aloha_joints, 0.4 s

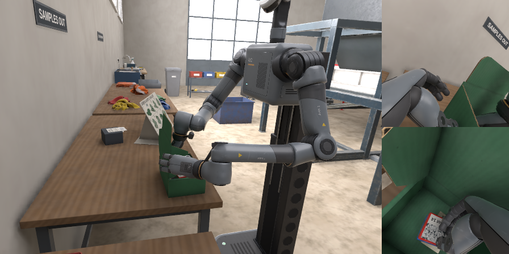R joints 29 13 -58 89 23 -87 63, 462 35 66, -45 0 -89, 89 0 -45, 10, tips 17 32 123, 24 58 123, 6 58 123, -14 62 121. L joints -7 26 -3 103 99 -45 -6, 518 156 171, 7 -94 -34, -98 -1 -17, 47, tips 15 -15 124, 26 -78 125, 6 -79 125, -15 -79 121. Torso joints 791. Base. Camera 671 975 563, -24 -92 -30, -97 24 4
[-0.129, 0.450, -0.054, 1.789, 1.720, -0.780, -0.109, 0.49, 0.015, -0.015, 0.124, 0.026, -0.078, 0.125, 0.006, -0.079, 0.125, -0.015, -0.079, 0.121, 0.513, 0.234, -1.005, 1.547, 0.396, -1.522, 1.101, 0.10, 0.017, 0.032, 0.123, 0.024, 0.058, 0.123, 0.006, 0.058, 0.123, -0.014, 0.062, 0.121, 0.791, 0.000, 0.000, 0.000]

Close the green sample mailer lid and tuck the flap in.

[-0.097, 0.440, -0.119, 1.823, 1.636, -0.717, -0.017, 0.36, 0.017, -0.021, 0.124, 0.026, -0.071, 0.125, 0.006, -0.071, 0.125, -0.015, -0.071, 0.121, 0.512, 0.231, -1.005, 1.530, 0.407, -1.514, 1.094, 0.20, 0.017, 0.031, 0.123, 0.026, 0.067, 0.126, 0.006, 0.067, 0.126, -0.014, 0.063, 0.121, 0.791, 0.000, 0.000, 0.000]
